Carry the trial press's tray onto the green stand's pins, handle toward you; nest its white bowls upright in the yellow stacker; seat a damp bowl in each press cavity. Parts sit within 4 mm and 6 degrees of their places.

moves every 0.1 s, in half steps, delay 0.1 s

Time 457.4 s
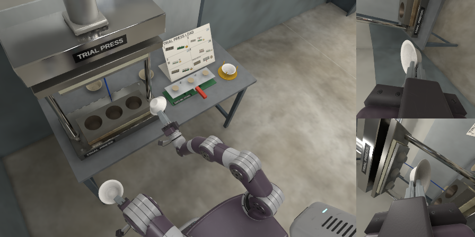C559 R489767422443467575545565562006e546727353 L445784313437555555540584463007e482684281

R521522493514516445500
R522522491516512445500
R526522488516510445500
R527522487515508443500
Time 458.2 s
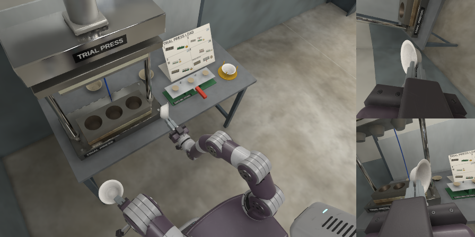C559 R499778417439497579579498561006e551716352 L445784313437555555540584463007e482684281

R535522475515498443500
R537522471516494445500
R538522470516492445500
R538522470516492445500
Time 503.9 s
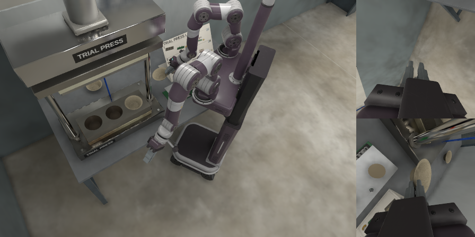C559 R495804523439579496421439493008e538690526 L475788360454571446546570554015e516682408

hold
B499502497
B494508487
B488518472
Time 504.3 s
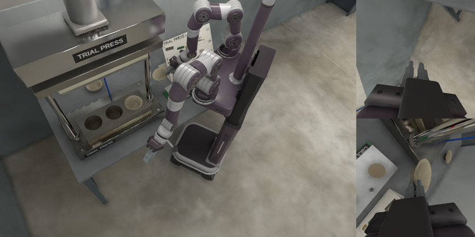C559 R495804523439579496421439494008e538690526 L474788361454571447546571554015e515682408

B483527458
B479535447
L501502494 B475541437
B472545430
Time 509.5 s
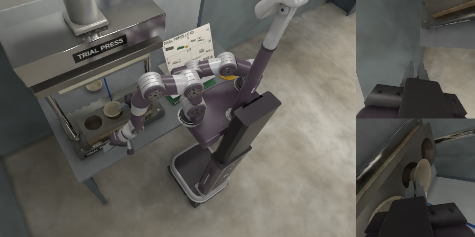C559 R428805449425566494434425494008e529729457 L424788373434571476567570524015e482681395

R501536507e503552504 Le495502497
R503524504500500500500
R504514502
hold
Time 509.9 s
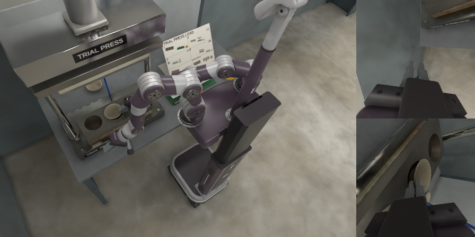C559 R427811450426567494433426494008e530736458 L424788373434571476567570524015e482681395

R504498502
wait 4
R504496502
hold
hold
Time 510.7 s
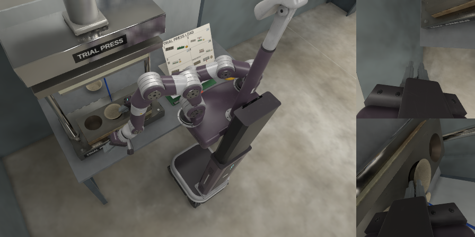C559 R427811450426567494434426494008e530736458 L424788373434571476567570524015e482681394

hold
R504498502500500500510
R504498502500500500508
hold
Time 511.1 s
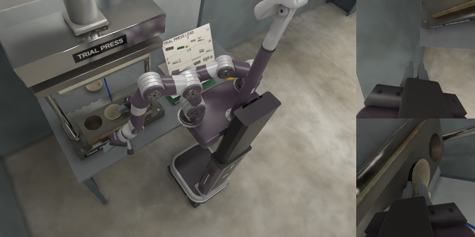C559 R428811450426567494433426494018e530736458 L424788373434571476567570524015e482681394

hold
R509498500
R520498501
R530490502
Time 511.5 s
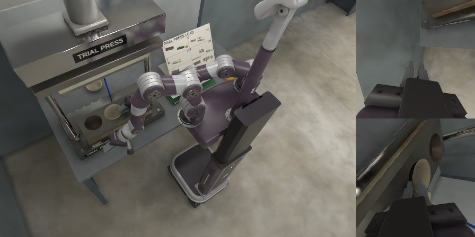C559 R429811450426567494433426494015e530735458 L423788373434571476567570524015e482681394

R540478504e507442499 Le499502497
R554468504
R565462504
R580466506
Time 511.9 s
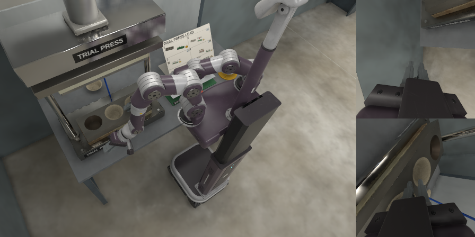C559 R438806451426566494434425494016e532723458 L423788373434571476567570524015e482681394

R593472515501502498500
R599478529499504497500
R596480546499508497500
R588480562499512497500
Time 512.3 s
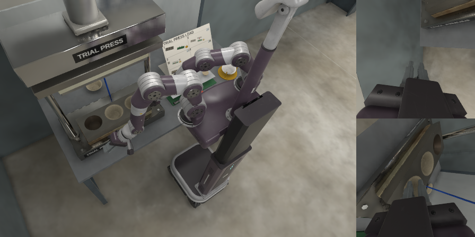C559 R458800455426567495433426496016e540707459 L424788373434571476567570524015e482681394

R580480573501514498500
R571478582501518498500
R564476590499520497500
R557474596499522497500
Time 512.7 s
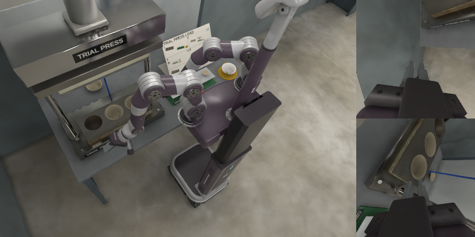C559 R474796471426567504433426504016e548697466 L424788373434571476567570524015e482681394

R552474597501524498500
R548472600501526498500
R545472603501526498500
R544470605501526498500
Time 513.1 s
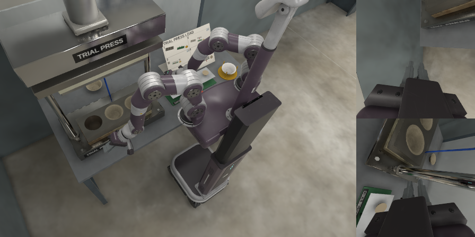C559 R485790491429568515433427515016e555690474 L424788373434571476567570524015e482681394

R544470605501528498500
R542470604501528498500
R542468604501528498500
R542468604501528498500
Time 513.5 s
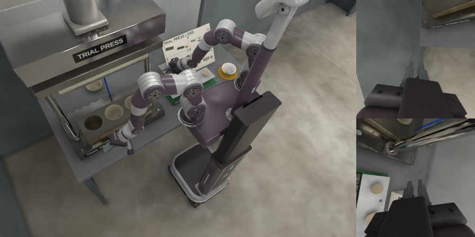C559 R495784515434569530437428529016e564683484 L424788373434571476567570524015e482681394

R541466606501528498500
R542468604499526497500
R539466600499526497500
R533470586501522498500
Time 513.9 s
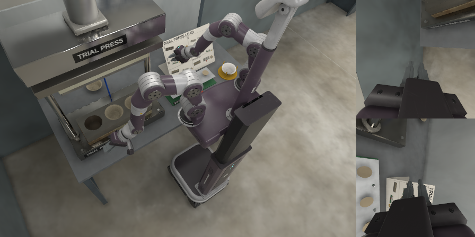C559 R504777537442571541443429541016e569680490 L424788373434571476567570524015e482681394

R524476563501516498500
R516484539500510500500
R508490520
hold
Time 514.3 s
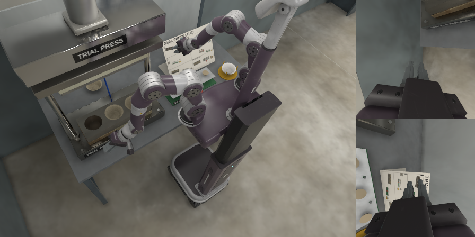C559 R507774546446571545446429546016e571678492 L423788373434571476567570524015e482681394

hold
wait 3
R503500499
hold
hold
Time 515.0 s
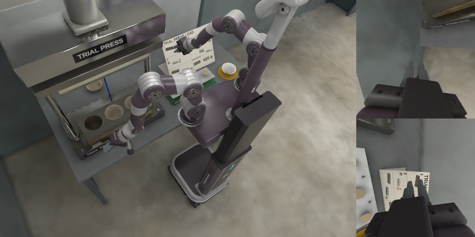C559 R507774546446571545446429546016e571678492 L424788373434571476567570524015e482681394

hold
B502500503
B508498513
B517496528
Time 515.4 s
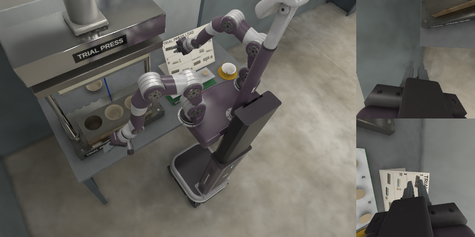C559 R505773546445570545445429545016e569679494 L424788372434571475566570526015e482681394

B526494542
B533493554
B538492563
B542491569
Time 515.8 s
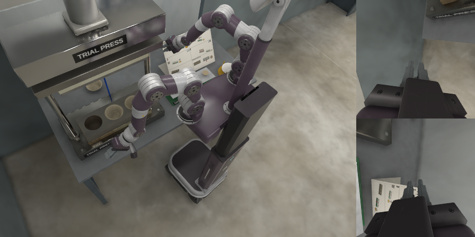C559 R481774547439571536439429536016e553679504 L428788362438571466562571535015e482681393

B545491573
B545491573
B542491570
B538492563
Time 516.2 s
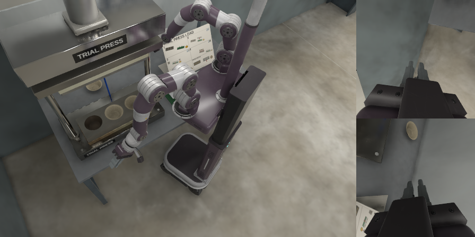C559 R453774542433571523433429524016e535679513 L435788351446571455554570546015e483681391

B533493554
R506496496 B526494542
B517496528
B508498513
